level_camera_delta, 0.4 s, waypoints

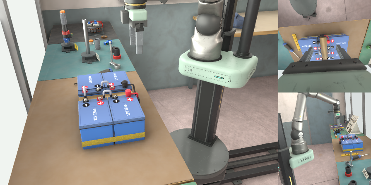R -12 265 773, 0 100 -1, 23 0 -97, 80. Camera 1312, 0 50 87, 100 1 0

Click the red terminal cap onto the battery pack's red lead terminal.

R506482506500500500500
